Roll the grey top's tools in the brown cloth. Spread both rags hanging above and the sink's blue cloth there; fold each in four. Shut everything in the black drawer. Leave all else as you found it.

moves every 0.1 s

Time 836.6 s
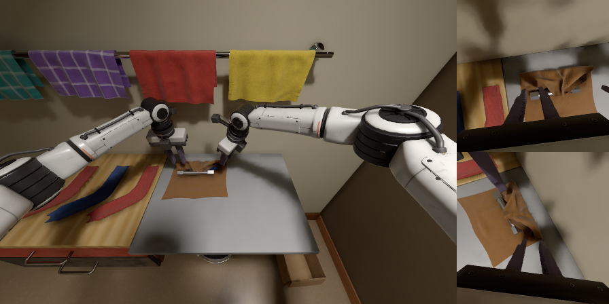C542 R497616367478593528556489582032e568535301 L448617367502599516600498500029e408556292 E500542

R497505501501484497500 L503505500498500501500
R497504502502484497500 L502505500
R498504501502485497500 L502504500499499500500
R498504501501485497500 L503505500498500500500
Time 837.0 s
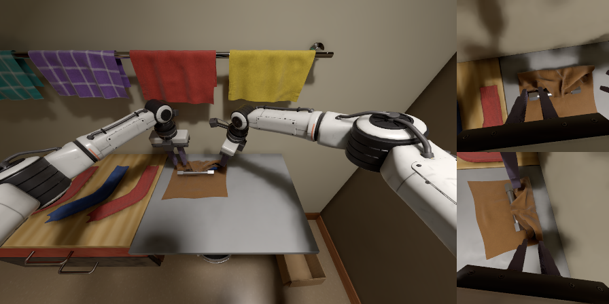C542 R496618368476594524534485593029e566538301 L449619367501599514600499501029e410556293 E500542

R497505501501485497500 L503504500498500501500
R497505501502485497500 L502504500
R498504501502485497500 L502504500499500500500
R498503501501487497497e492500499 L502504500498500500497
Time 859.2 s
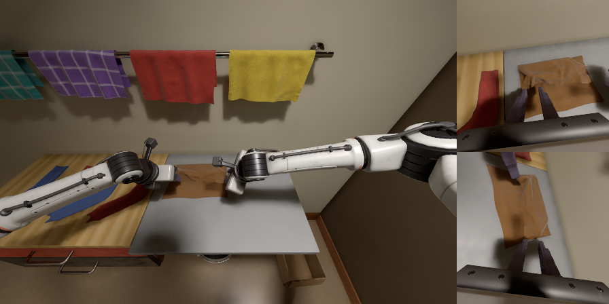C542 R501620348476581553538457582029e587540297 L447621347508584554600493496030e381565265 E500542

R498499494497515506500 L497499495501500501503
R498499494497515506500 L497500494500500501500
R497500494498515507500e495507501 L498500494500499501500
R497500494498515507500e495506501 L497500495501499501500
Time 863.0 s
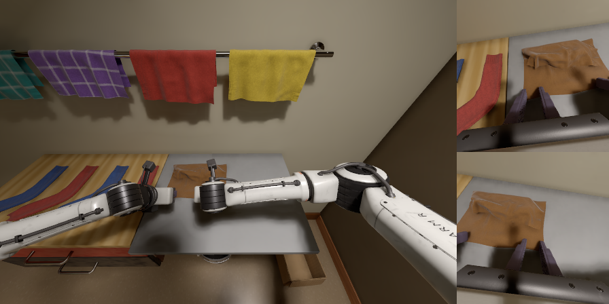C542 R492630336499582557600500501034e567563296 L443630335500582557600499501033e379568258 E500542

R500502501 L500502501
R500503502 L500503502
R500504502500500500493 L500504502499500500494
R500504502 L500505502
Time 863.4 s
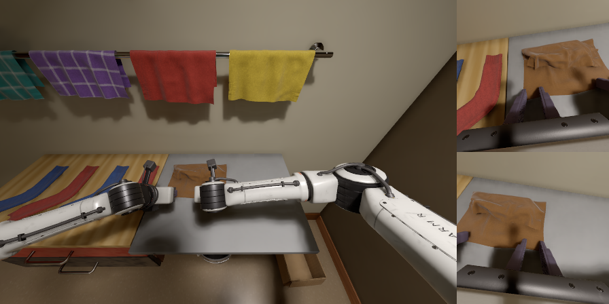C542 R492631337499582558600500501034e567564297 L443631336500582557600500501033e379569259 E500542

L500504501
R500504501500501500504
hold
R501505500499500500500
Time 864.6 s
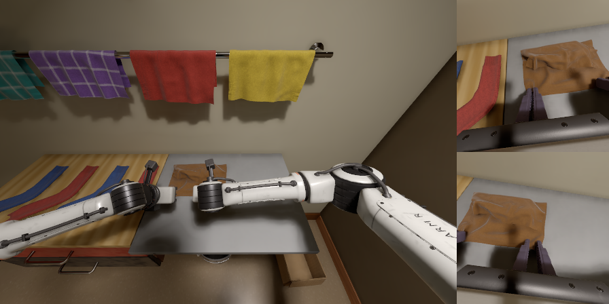C542 R491630338500582558600500501018e565564297 L444630337499581558600500501005e380569259 E500542

R499505500 L501505499498500500495
R499505500 L502506499
R500505500499500500495 L501505500499500500500
L501505499
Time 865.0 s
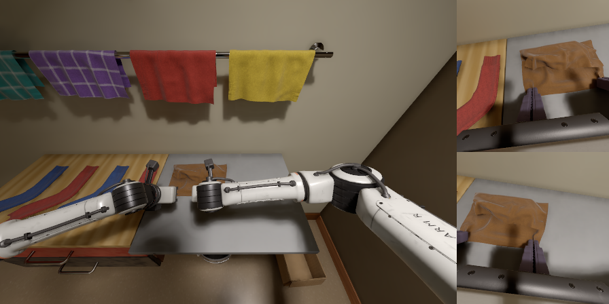C542 R490630338499582558600501501002e565564297 L445631337500581558600500501002e380570260 E500542

R500506500
hold
hold
R501505499
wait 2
R501502500 L500502500
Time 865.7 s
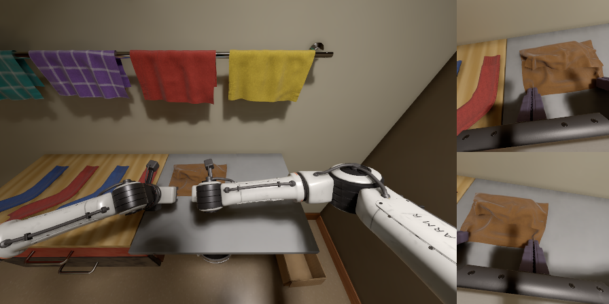C542 R490630338499582558600501501002e565564297 L445630337500581558600500501002e381570260 E500542

R501499500498500500500 L500499500498501499500
R501494500498499501500 L500494501498502499500
R501488500 L500488501498502499500
R501486502498499501500 L499485502498501498500
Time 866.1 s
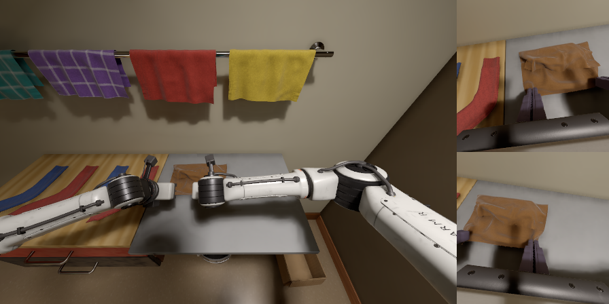C542 R490627338497583556600502502002e566563297 L445627337502583555600498499002e380568260 E500542

R500486504498499501500 L499485504498501498500
R500486505497499501500 L500486507498501499500
R500486507497499501500 L499487508497501499500
R500487509497500502500 L500487509496501499500
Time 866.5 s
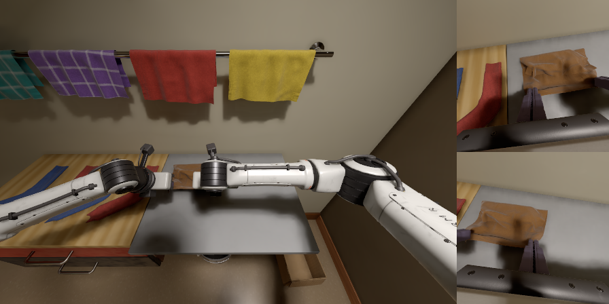C542 R490621340495585552600504504002e568559298 L445621340505585552600495498002e379565262 E500542

R500488509497500502500 L500487509496501499500
R501488510496499501500 L500488510497501498500
R500490511496499501500 L499490511497501498500
R500491512496499502500 L499492512496501498500
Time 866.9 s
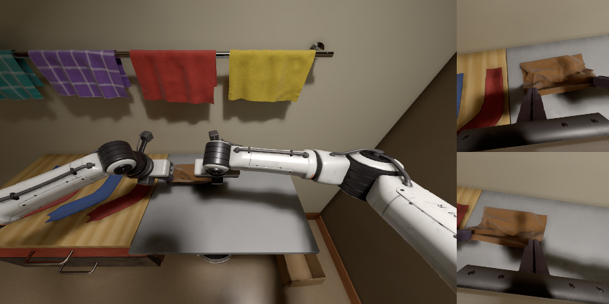C542 R490616345492588547600507504002e569556299 L445616344508588547600493496002e381563265 E500542

R500493513496499502500e503492502 L500492513496501498500
R501493514497499502500 L500493514496501498500
R500493514497499502500 L499493514497501498500
R500495514496499502500 L500495514497501498500
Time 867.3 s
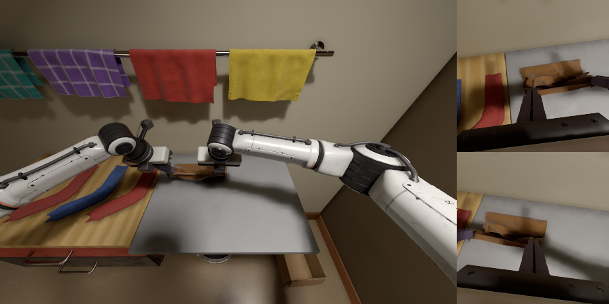C542 R490612350489590543599510505002e570553299 L445612350512590542599489495002e383561270 E500542

R500498515496499502500 L500498515496501498500
R500500516496499502500 L500500515496501499500
R500500515496499502500 L499500515496500499500
R500500515496499501500 L499501515496500498500
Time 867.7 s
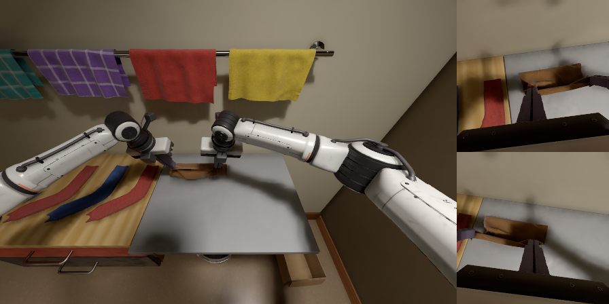C542 R490612358485592535599513506002e567552300 L445612357515593535599486495002e388561275 E500542

R500501515496500501500 L500501516496501498500
R500504515496500501500 L499504515497500499500
R500506515497500501500 L499506514497500500500
R500507514497500501500 L500506514497500500500
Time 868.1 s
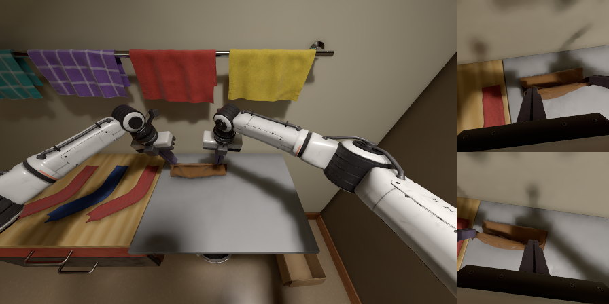C542 R490614364484594530599515506002e562552300 L445614364516594529599484495002e393561280 E500542

R501507514497500501500 L500507514497500499500
R500508513497499501500 L499509513497500499500e512497510
R500510512498500500500 L499510512497500500500
R500511510498500500500 L500510510498500500500
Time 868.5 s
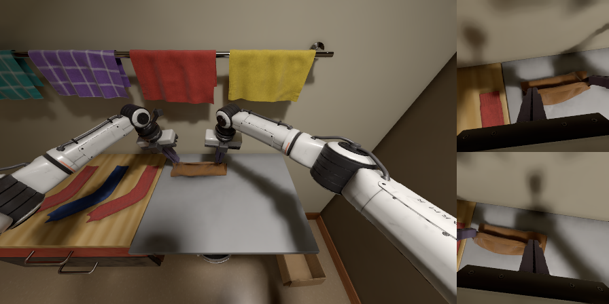C542 R490618370483595525599516505002e555552300 L445618369517595524598483496002e399560285 E500542

R500510508498500500500 L500510508499500500500
R500508506 L499508506499500500500
R500506504 L500506504
R501503503500500500500 L500503503
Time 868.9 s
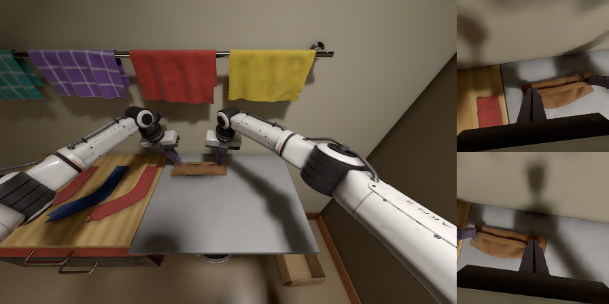C542 R490621372483596523598517505002e550553299 L445621372518596523598483496002e403561287 E500542

R500501501
R500500500
hold
hold
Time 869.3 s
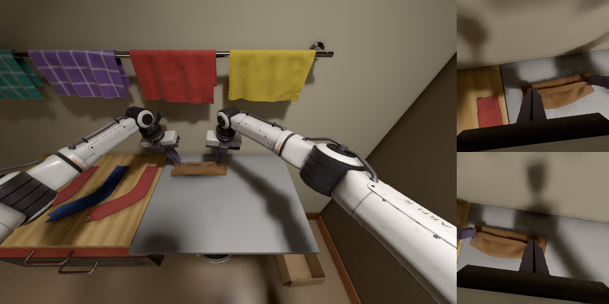C542 R490622372483596523598517505002e550553299 L445622372518596523598483496002e403561287 E500542

R500501502501500500500 L500501501501500500500
R500502503503500500500 L499502503503500500500
R501502505505500500500 L499503505505500500500
R501503506507500500500 L499503506506500501500
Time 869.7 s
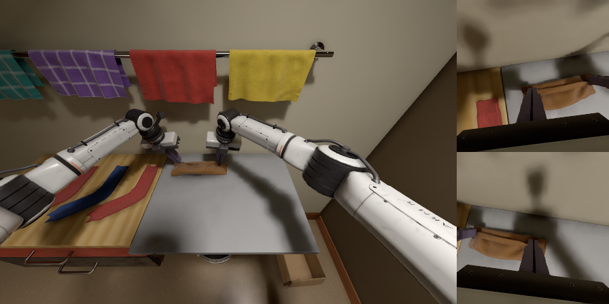C542 R490622374483594529598516506002e551554299 L445622374517594528598483495002e402562286 E500542

R501503506507501500500 L499503506507500501500
R500503506507501500500 L498502505507499500500
R501502505506500500500 L499502504506500500500
R501502503504500500500 L499502504504500500500
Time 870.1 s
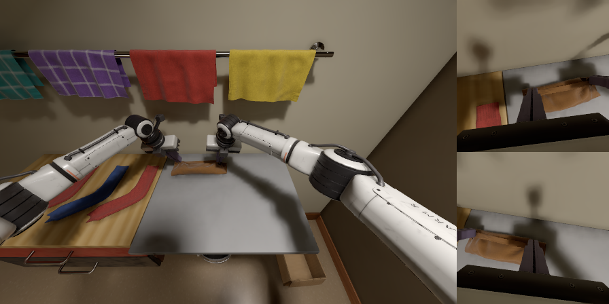C542 R490623376483591537598516507002e555556299 L444623376517592537599484494002e399564284 E500542

R501501502
hold
hold
hold
R501500501500499500505 L499500500500500500510
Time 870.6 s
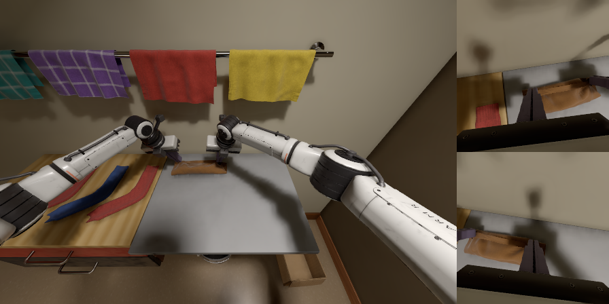C542 R490624376482591538598516507002e556557299 L444623376517591538599484494002e399564283 E500542

R502500501500499500511 L498500500500500500511
R504500501 L497500500
R505499500500500499519 L496500500501500501520
R505499500 L495500500
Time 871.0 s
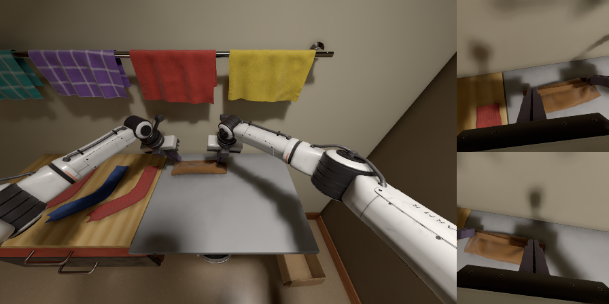C542 R491623377482591538598516508002e557557299 L444623376517591539598484494002e399564283 E500542

R506500501500500499524 L495500500500500501524
R506500501e505496501 L494500501
R501499500
hold
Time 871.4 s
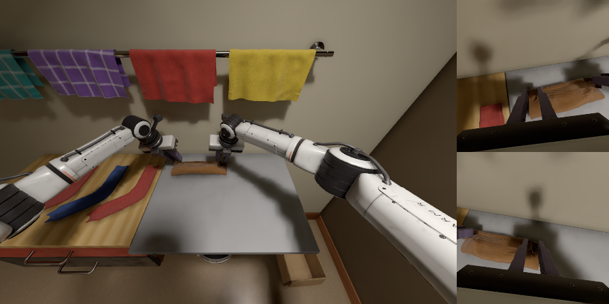C542 R493623377482591538598516508026e558555299 L442623376517591539599485494026e398564283 E500542

R500500500
hold
hold
R501496499501500500500 L499496499501500499500
R503490498501500500503 L497491499501500499503
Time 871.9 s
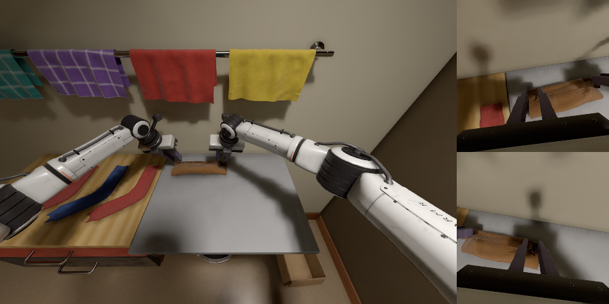C542 R493622377483590539598516508026e559555299 L442622376517590539599484494026e398564282 E500542

R505485498502500500500 L495486498501500500500
R505483498502500500504 L495482497502500500505
R506482495502500500500 L494480495503500500500
R507480492503500500500 L494480492504500500500
